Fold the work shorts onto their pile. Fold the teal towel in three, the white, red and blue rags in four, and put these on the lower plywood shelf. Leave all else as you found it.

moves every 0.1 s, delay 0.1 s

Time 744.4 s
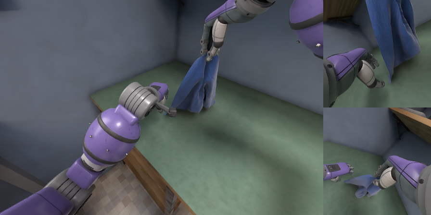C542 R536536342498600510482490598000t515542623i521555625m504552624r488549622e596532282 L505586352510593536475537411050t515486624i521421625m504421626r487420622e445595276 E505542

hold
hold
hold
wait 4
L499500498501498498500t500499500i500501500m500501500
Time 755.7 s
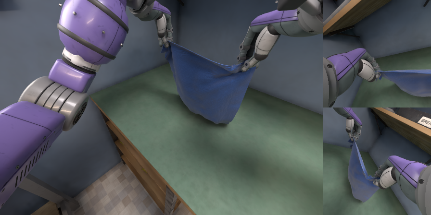C542 R553535326502597524506476597000t515542623i521555625m504552624r488549622e611533267 L509536371525596516464524410000t515457622i521445625m504445624r488448622e448548306 E505542

hold
L500499500
R500495500501500500500e498501501 L500494500e503496499
R500487499e494499505 L500486500e506490498
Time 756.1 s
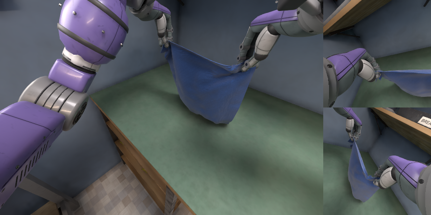C542 R553535326502597524506476597000t515542623i521555625m504552624r488549622e611534267 L509536371525596516464524410000t515457622i521445625m504445624r488448622e448548306 E505542

R500478499e491495507 L500478500e508483498
R500474499e490491508 L499474500e508478498
R500473500e491488506 L500473500501500500500e507477498
R500477500e493487504 L500476500e505479497
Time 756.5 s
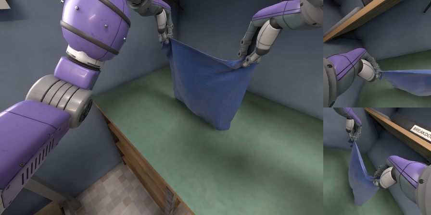C542 R553532327501597525506475597000t515542623i521555625m504552624r488549622e608539272 L509533373525595516464525410000t515457622i521445625m504445624r488448622e451548307 E505542

R500480500e494487502 L500480500e504481497
R500481500e494487501 L500481500e504480497
R500482501e494488501 L500482500e505481496
R500487501e494492499 L500488501499500500500e504485495
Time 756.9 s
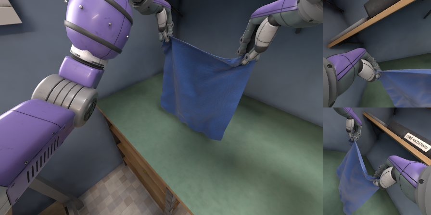C542 R554533329502597525506475597000t515542623i521555625m504552624r488549622e606542275 L509533375525595517464525410000t515457622i521445625m504445624r488448622e453548307 E505542

R500495501e494500500 L500497501e504493497
Re496504501 L500502501
R500502500
hold
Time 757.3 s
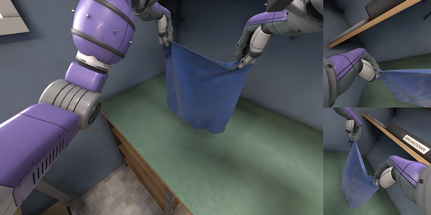C542 R554536331502597525506475597000t515542623i521555625m504552624r488549622e603546277 L509537376525596516464524410000t515457622i521445625m504445624r488448622e455550307 E505542

hold
hold
hold
hold
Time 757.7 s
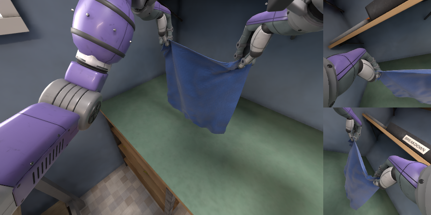C542 R554535331502597525506475597000t515542623i521555625m504552624r488549622e603546277 L509536376525596516464524410000t515457622i521445625m504445624r488448622e455550307 E505542

hold
hold
hold
hold
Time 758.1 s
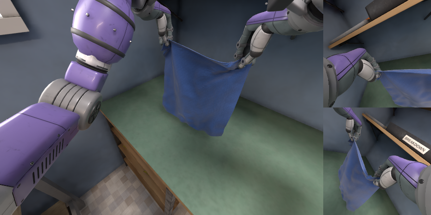C542 R554535331502597525506475597000t515542623i521555625m504552624r488549622e603546277 L509536376525596516464524410000t515457622i521445625m504445624r488448622e455550307 E505542

hold
hold
hold
hold
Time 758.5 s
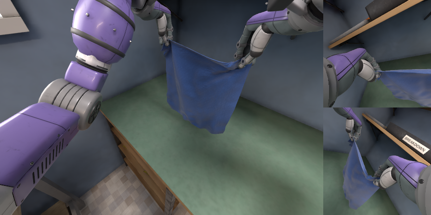C542 R554535331502597525506475597000t515542623i521555625m504552624r488549622e603546277 L509536376525596516464524410000t515457622i521445625m504445624r488448622e455550307 E505542

hold
hold
hold
hold
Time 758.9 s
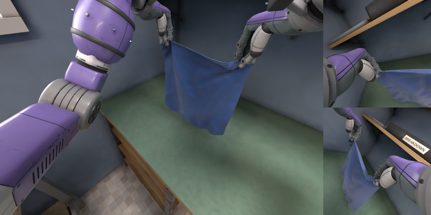C542 R554535331502597525506475597000t515542623i521555625m504552624r488549622e603546277 L509536376525596516464524410000t515457622i521445625m504445624r488448622e455550307 E505542

hold
hold
hold
hold
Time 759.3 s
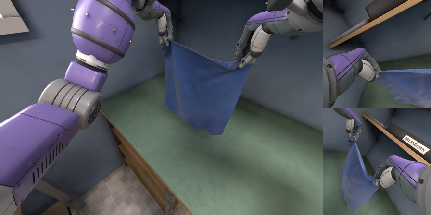C542 R554535331502597525506475597000t515542623i521555625m504552624r488549622e603546277 L509536376525596516464524410000t515457622i521445625m504445624r488448622e455550307 E505542

hold
hold
hold
hold
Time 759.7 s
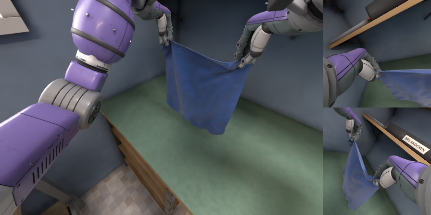C542 R554535331502597525506475597000t515542623i521555625m504552624r488549622e603546277 L509536376525596516464524410000t515457622i521445625m504445624r488448622e455550307 E505542

hold
hold
hold
hold
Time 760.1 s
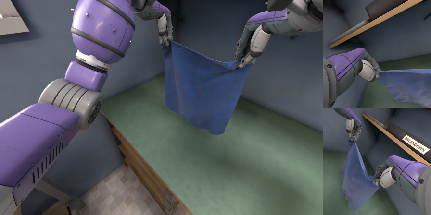C542 R554535331502597525506475597000t515542623i521555625m504552624r488549622e603546277 L509536376525595516464524410000t515457622i521445625m504445624r488448622e455550307 E505542

hold
hold
hold
hold
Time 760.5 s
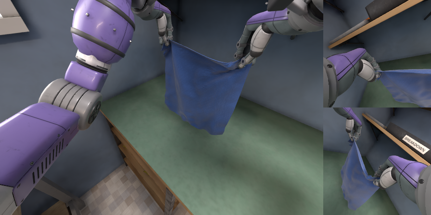C542 R554535331502597525506475597000t515542623i521555625m504552624r488549622e603546277 L509536376525595516464524410000t515457622i521445625m504445624r488448622e455550307 E505542

hold
hold
hold
hold
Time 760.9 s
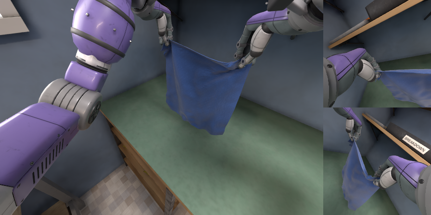C542 R554535331502597525506475597000t515542623i521555625m504552624r488549622e603546277 L509536376525595516464524410000t515457622i521445625m504445624r488448622e455550307 E505542

hold
hold
hold
hold
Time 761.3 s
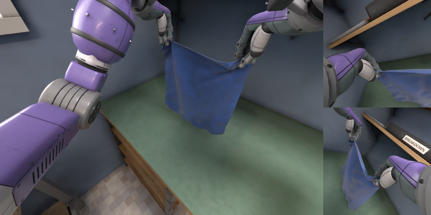C542 R554535331502597525506475597000t515542623i521555625m504552624r488549622e603546277 L509536376525595516464524410000t515457622i521445625m504445624r488448622e455550307 E505542

hold
hold
hold
R496501498499499499500 L494501495500498500500e491502500
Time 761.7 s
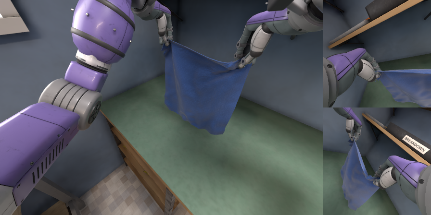C542 R554535331502597525506475597000t515542623i521555625m504552624r488549622e603546277 L509536376525595516464524410000t515457622i521445625m504445624r488448622e455550307 E505542

R492503495499497499500e502495500 L489503490499497499500e482505499
R490503494500496498500e504493498 L485504488499497499500e480508497
R491503493500497498500e502494499 L485503487499497499500e486509497
R489504493499497499500e501494500 L485503486500496499500
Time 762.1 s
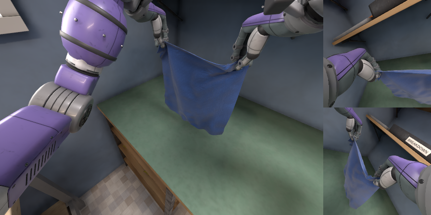C542 R551536329503597525502475597000t515542623i521555625m504552624r488549622e604544276 L504537372525595516468524408000t515457622i521445625m504445624r488448622e449551307 E505542

R489504493499496499500e501494500 L483505486499496499500
R488504493499495498500e501492500 L481504485499496499500
R487505492499495497500e503490499 L480505484499495499500
R486505491499495498500e501486499 L480505483499495499500
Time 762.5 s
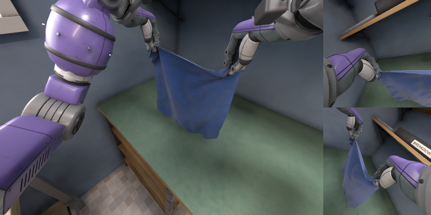C542 R546538325504597523495477597000t515542623i521555625m504552624r488549622e604541276 L497539366526595517474524406000t515457622i521445625m504445624r488448622e443557305 E505542

R485505491499495498500e501488500 L479505482499495499500
R485505491499495498500e501487500 L478506481499495499500
R485505491499495498500e500485500 L477505481499495499500
R485506490500495497500e499486501 L478505481499495498500e478507490
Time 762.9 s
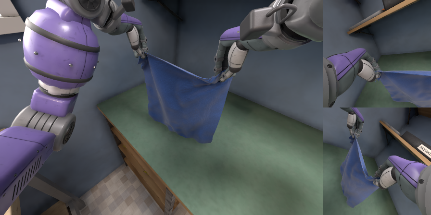C542 R539541321506597522486479597000t515542623i521555625m504552624r488549622e605534276 L486541357526595519483524404000t515457622i521445625m504445624r488448622e434563300 E505542

R485506490500495497500e498487502 L479505482499495498500e472503489
R486505491499495498500e497487502 L479506482499495499500e470500488
R487504492499496498500e496491504 L480505482499495499500e470498487
R488504492499496498500 L481504484499495499500e471496487
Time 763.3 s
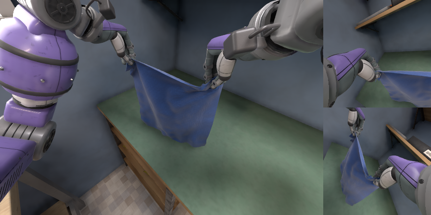C542 R533543317508597522479480596000t515542623i521555625m504552624r488549622e604529277 L477544350527594521491524403000t515457622i521445625m504445624r488448622e422564295 E505542

R488504492499496498500 L482504486499496499500e472494486
R489505493499496498500 L483504486499496499500e473492486
R490504494499496498500e496493503 L485503487499497499500e474493486
R491504494499497499500e497490501 L486504488499497499500e480496487
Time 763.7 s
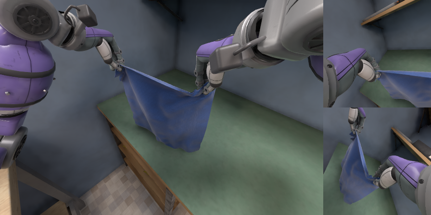C542 R528545314510597521473482595000t515542623i521555625m504552624r488549622e601528280 L470545344527594521498523403000t515457622i521445625m504445624r488448622e410562289 E505542

R492502495500497499500e497491501 L488503489499497499500
R494502497e497494501 L492501493
R498501499e500498500
hold
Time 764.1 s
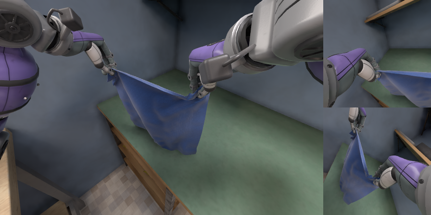C542 R525546313510597522470482594000t515542623i521555625m504552624r488549622e600525280 L467546341528594521500522402000t515457622i521445625m504445624r488448622e406562286 E505542

hold
hold
hold
hold
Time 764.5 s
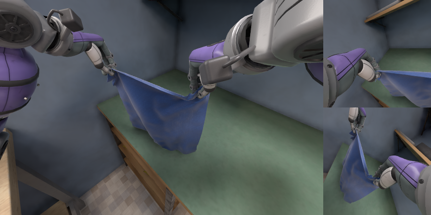C542 R525546313510597522470482594000t515542623i521555625m504552624r488549622e600526280 L467546341527594521500522402000t515457622i521445625m504445624r488448622e406562286 E505542

hold
hold
hold
hold
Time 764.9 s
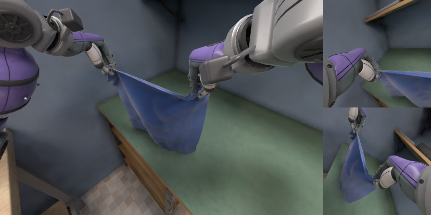C542 R525546313510597522470482594000t515542623i521555625m504552624r488549622e600526280 L467546341527594521500522402000t515457622i521445625m504445624r488448622e406562286 E505542

hold
hold
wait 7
B500500498
B500500493
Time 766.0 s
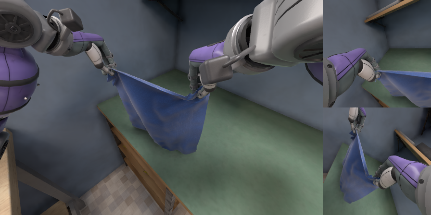C542 R525546313510597522470482594000t515542623i521555625m504552624r488549622e600526280 L467546341527594521500522402000t515457622i521445625m504445624r488448622e406562286 E505542

B500500485
B499501476
B499501467
B499501459
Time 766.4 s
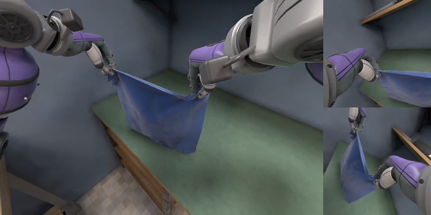C542 R525546313510597522470482594000t515542623i521555625m504552624r488549622e600526280 L467546341527594521500522402000t515457622i521445625m504445624r488448622e407562286 E505542

B498502452
B498502443
B498502438
L500500500 B498502433
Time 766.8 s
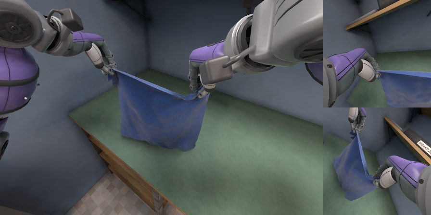C542 R525546313510597522470482594000t515542623i521555625m504552624r488549622e600526280 L467546341527594521500522402000t515457622i521445625m504445624r488448622e407562286 E505542

B498502427
B498502423
B498503419
B498503417
